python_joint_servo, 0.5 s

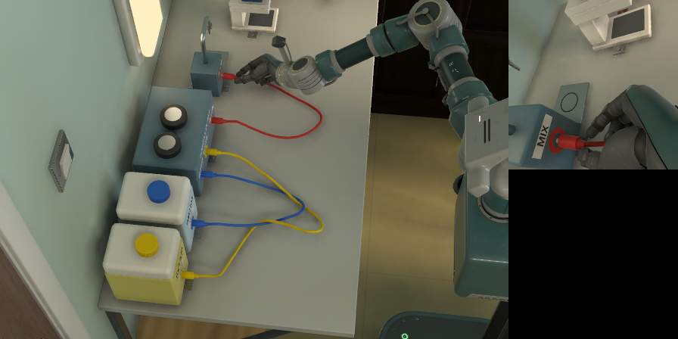R joints 91 75 -121 88 -159 37 4, 620 -519 47, 87 18 -46, 1 -94 -34, 4, tips 15 34 125, 16 62 126, 7 43 74, -10 40 66, -21 39 60. Torso joints 631. Base. Camera 332 796 1736, 11 -52 -85, -99 -13 -4
arm.servo_j([1.583, 1.306, -2.108, 1.536, -2.782, 0.649, 0.078])
arm.gripper.move(0.004)
arm.move_thumb(0.015, 0.034, 0.125)
arm.move_index(0.016, 0.062, 0.126)
arm.move_middle(0.007, 0.043, 0.074)
arm.move_ring(-0.010, 0.040, 0.066)
arm.move_little(-0.021, 0.039, 0.060)
torso.move(0.631)
base.move(0.000, 0.000, 0.000)

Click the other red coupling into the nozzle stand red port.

arm.servo_j([1.584, 1.275, -2.103, 1.501, -2.754, 0.644, 0.064])
arm.gripper.move(0.000)
arm.move_thumb(0.017, 0.059, 0.115)
arm.move_index(0.020, 0.037, 0.116)
arm.move_middle(0.007, 0.043, 0.071)
arm.move_ring(-0.010, 0.040, 0.063)
arm.move_little(-0.020, 0.039, 0.057)
base.move(0.000, 0.000, -0.001)
